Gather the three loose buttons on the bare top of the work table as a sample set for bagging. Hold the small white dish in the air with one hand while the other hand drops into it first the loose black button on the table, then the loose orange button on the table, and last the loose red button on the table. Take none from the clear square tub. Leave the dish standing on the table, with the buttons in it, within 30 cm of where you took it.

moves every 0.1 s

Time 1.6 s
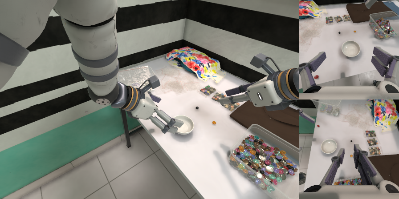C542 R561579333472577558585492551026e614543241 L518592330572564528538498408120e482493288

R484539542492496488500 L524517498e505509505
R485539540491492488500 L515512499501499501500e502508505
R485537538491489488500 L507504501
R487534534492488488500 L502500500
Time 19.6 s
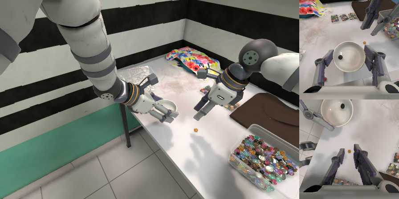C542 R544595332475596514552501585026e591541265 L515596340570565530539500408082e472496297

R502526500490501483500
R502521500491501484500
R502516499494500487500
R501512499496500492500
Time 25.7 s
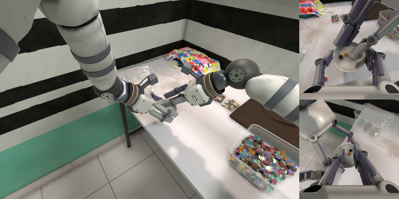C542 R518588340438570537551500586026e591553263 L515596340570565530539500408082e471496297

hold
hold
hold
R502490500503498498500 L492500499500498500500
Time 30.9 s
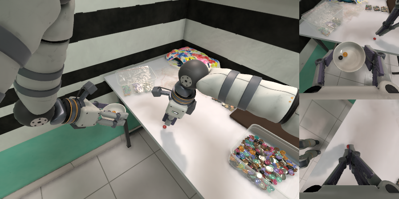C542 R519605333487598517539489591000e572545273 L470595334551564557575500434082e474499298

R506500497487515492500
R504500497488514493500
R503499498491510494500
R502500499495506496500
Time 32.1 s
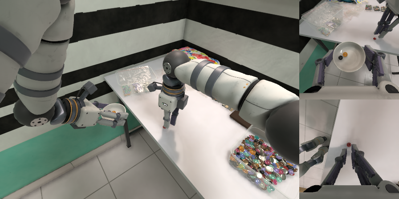C542 R518607333500600500557500582013e554543276 L471595334551564557575500434082e474499298

R492510505
R495511503
R498511502
R500510501
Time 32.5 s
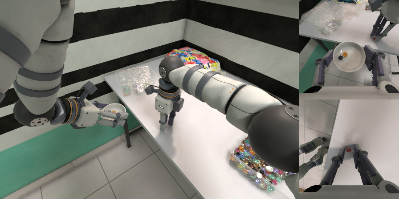C542 R516612335500600500557500582026e548546276 L470595334551564557575500434082e474499298

R500508500
R500506500
hold
hold
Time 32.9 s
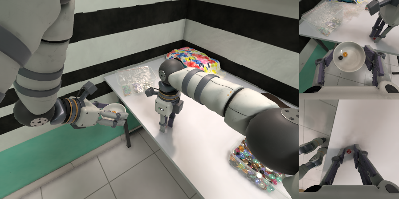C542 R516613335500600500557500582026e548547276 L470595334551564557575500434082e474499298

R499502501500500500490
R498502502500500500490
R498502502500500500490
R498502501
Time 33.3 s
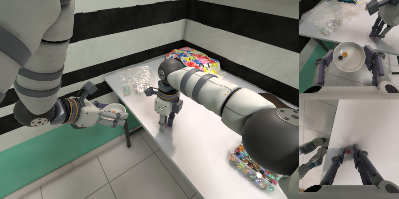C542 R516613335500600500557500582025e546547276 L470595334551564557575500434082e474499298

hold
R499502500500500500489
hold
hold
hold
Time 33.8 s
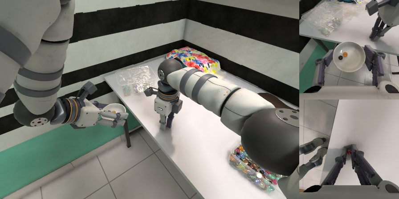C542 R516613335500600500557500582012e546547276 L470595334551564557575500434082e474499298

R500494500501498503497 L509500501
R500487500503496507500 L518500501500501500500
R503479501505494511500 L527499500
R504475500506492514500 L532499499500501500500
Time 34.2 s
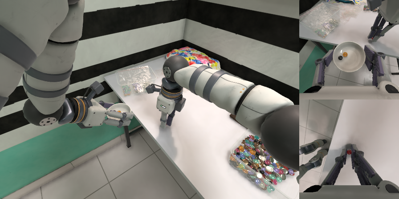C542 R516609335492600504553501585012e555545276 L477595335551564557574500433082e478499295

R507470500506492516500 L538499500500501500500e520494483
R510468500506492516500 L543500500500502500500e512490485
R516467500506491516500 L547500500500502500500e505487487
R520467500506491516500 L548499500500502500500e506490487
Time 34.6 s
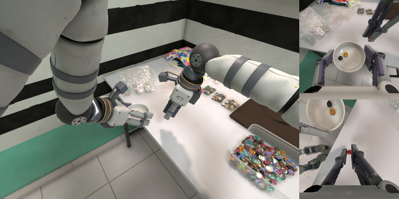C542 R520597335470595511542503591012e574544273 L494596335552564556573500432082e484496289

R524470500505491516500 L549499500500503500500e507493488
R525472501505491516500 L549499500e508497490
R524477501506491516500 L545499500500502499500
R522483501506492516500 L541499500499502499500e509500492
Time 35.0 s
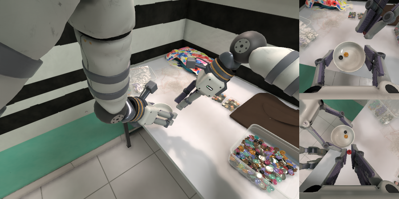C542 R529585336449585513530503595012e587545267 L513596335554564555571500430082e488494284

R514497501506492516500 L536500500499502500500e503500497
R505507502506492515500 L532499501500502500500e504501497
R498512501504494512500 L524498501e506502496
R496511501503496507500 L519499500e506502496
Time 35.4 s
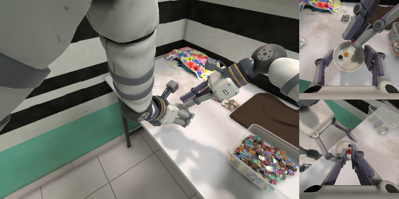C542 R533586336431572513519501598012e590552264 L526596335555565553570500428082e491495282

R496507500501498503500 L511499500e503502498
L504500499e501502500
hold
hold
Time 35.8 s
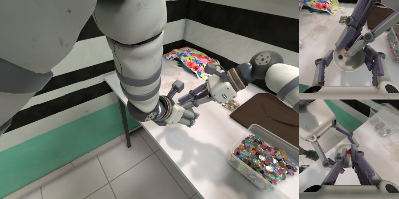C542 R532587336429570512517500598012e589553264 L529595335555565553570500428082e492495281

L499500500500501500500
hold
L500500500
hold
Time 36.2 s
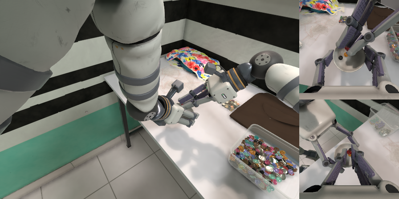C542 R532588336429570512518500598012e589553264 L529595335555565553569500428082e491495282

R500500500500500500514
hold
hold
hold
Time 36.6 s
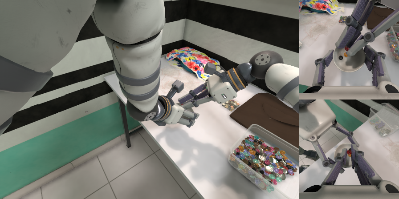C542 R532588336429570512518500598012e589553264 L529595335555565553569500428082e492495282

hold
hold
hold
hold
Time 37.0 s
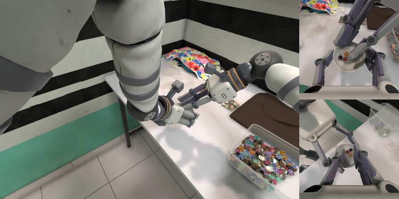C542 R532588336429570512518500598026e589553264 L529595335555565553569500428082e492495282

hold
hold
R505490499 L500507500
R511480499 L500516500e503513509
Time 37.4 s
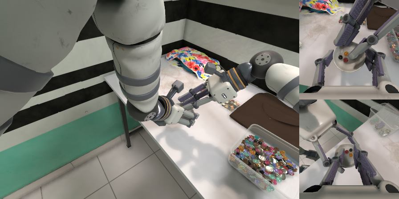C542 R532586336429570512518500598026e590553264 L529596335555565553569500428082e492496282

R518471498 L500523500e500519516
R521468496500500500500 L499525500e497521519
R523468495 L500524499e497520517
R522471496 L500520499e500516511
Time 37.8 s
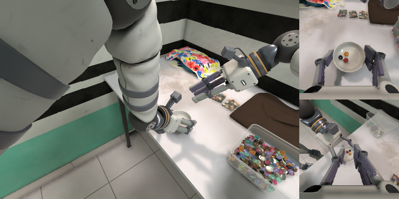C542 R540574334429570513518500598026e594547262 L529606335555565553569500428082e491503289

R520477497 L500516500
R515483498 L499511500
R509491498 L500506499
L500502500
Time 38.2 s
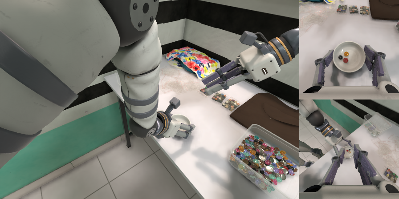C542 R547566333429570513518500598026e596543261 L529611335555565553569500428082e492508291

hold
hold
hold
L500501500500500500528
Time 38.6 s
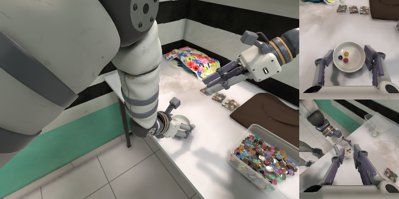C542 R547566333429570513518500598026e596543261 L529611335555564553569500428082e492508291

hold
hold
hold
hold
hold
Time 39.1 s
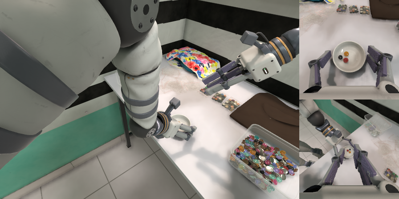C542 R547566333429570513518500598026e596543261 L529611335555565553569500428109e492508291

hold
hold
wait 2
R500500500500500500540 L497491496500500500510
R500500500500500500540 L493482492
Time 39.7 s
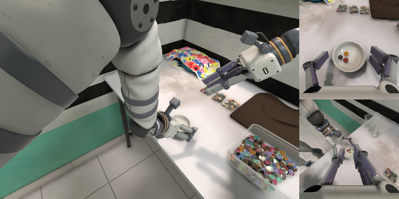C542 R547566333429570513518500598026e596543261 L529610334555565553569500428110e492507290

R500499500500500500540 L489473489
R500500500500500500540 L487470488
R500500500500500500540 L487468488e486467486
R500500500500500500540 L487469489e484469486
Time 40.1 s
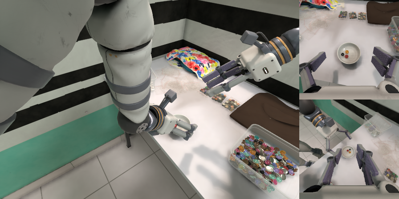C542 R547566333429569513517500598055e596543261 L524598330555564553569500428120e489495285

R500500500500500500540 L489473490e485474487
R500501500500500500540 L491479492e488480489
R500499500500500500540 L495487495e492487493
R500500500500500500539
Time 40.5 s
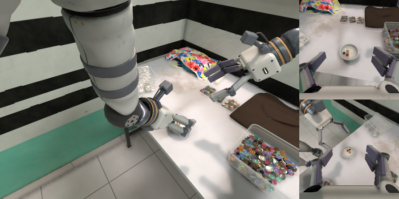C542 R547566334429569513517500598104e596543261 L520590327555564553569500428120e484487280

hold
hold
L500499500
hold
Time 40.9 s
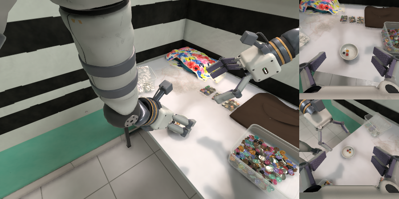C542 R547567333429569512517500598119e596543261 L520589326555564553569500428120e484487280

hold
hold
hold
hold
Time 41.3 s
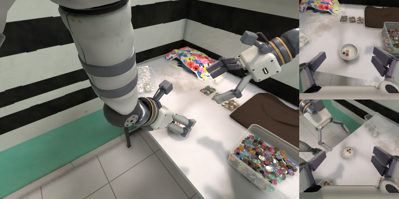C542 R547567333429569512517500598119e596543261 L520589326555564553569500428120e484487280

hold
hold
hold
hold
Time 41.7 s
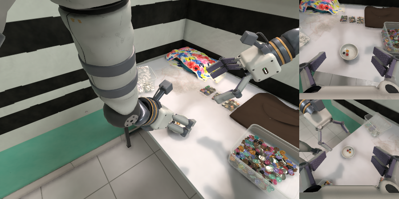C542 R547567333429569512517500598119e596543261 L520589326555564553569500428120e484487280

done
